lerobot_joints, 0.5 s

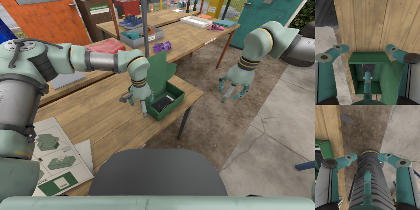R joints 110 56 -106 104 -113 107 -7, 475 -321 1000, 0 0 -100, -94 -34 0, 59, tips 0 -38 147, 33 19 146, -32 19 147. L joints 99 24 -104 104 -113 93 126, 474 75 925, 1 0 -100, 26 97 0, 98, tips 0 57 147, 49 -29 146, -49 -28 147. Torso joints 347. Base. Head 0 50. Camera 103 -2 1377, 64 0 -77, 0 -100 0
{"right_j1.pos": 110.3, "right_j2.pos": 55.6, "right_j3.pos": -106.2, "right_j4.pos": 104.2, "right_j5.pos": -112.8, "right_j6.pos": 106.6, "right_j7.pos": -7.1, "right_grip.pos": 42, "right_thumb_x.pos": 0.0, "right_thumb_y.pos": -37.6, "right_thumb_z.pos": 146.6, "right_index_x.pos": 32.6, "right_index_y.pos": 18.8, "right_index_z.pos": 146.5, "right_middle_x.pos": -32.2, "right_middle_y.pos": 18.8, "right_middle_z.pos": 146.9, "left_j1.pos": 98.9, "left_j2.pos": 23.7, "left_j3.pos": -103.9, "left_j4.pos": 103.7, "left_j5.pos": -113.0, "left_j6.pos": 93.3, "left_j7.pos": 125.6, "left_grip.pos": 69, "left_thumb_x.pos": 0.0, "left_thumb_y.pos": 57.2, "left_thumb_z.pos": 146.9, "left_index_x.pos": 49.3, "left_index_y.pos": -28.8, "left_index_z.pos": 146.4, "left_middle_x.pos": -49.3, "left_middle_y.pos": -28.0, "left_middle_z.pos": 146.6, "t1.pos": 347.2, "forward.pos": 0.0, "left.pos": 0.0, "turn_left.pos": 0.0, "pan.pos": 0.1, "tilt.pos": 49.9}

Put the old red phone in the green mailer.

{"right_j1.pos": 110.2, "right_j2.pos": 55.6, "right_j3.pos": -106.2, "right_j4.pos": 104.1, "right_j5.pos": -112.8, "right_j6.pos": 106.6, "right_j7.pos": -7.2, "right_grip.pos": 42, "right_thumb_x.pos": 0.0, "right_thumb_y.pos": -37.9, "right_thumb_z.pos": 146.6, "right_index_x.pos": 32.9, "right_index_y.pos": 19.2, "right_index_z.pos": 147.2, "right_middle_x.pos": -32.6, "right_middle_y.pos": 18.9, "right_middle_z.pos": 147.0, "left_j1.pos": 103.1, "left_j2.pos": 47.5, "left_j3.pos": -108.3, "left_j4.pos": 117.2, "left_j5.pos": -114.4, "left_j6.pos": 94.2, "left_j7.pos": 114.6, "left_grip.pos": 69, "left_thumb_x.pos": 0.0, "left_thumb_y.pos": 57.2, "left_thumb_z.pos": 147.0, "left_index_x.pos": 49.3, "left_index_y.pos": -28.9, "left_index_z.pos": 146.3, "left_middle_x.pos": -49.6, "left_middle_y.pos": -28.3, "left_middle_z.pos": 146.6, "t1.pos": 347.2, "forward.pos": 0.0, "left.pos": 0.0, "turn_left.pos": 0.0, "pan.pos": 0.1, "tilt.pos": 49.9}
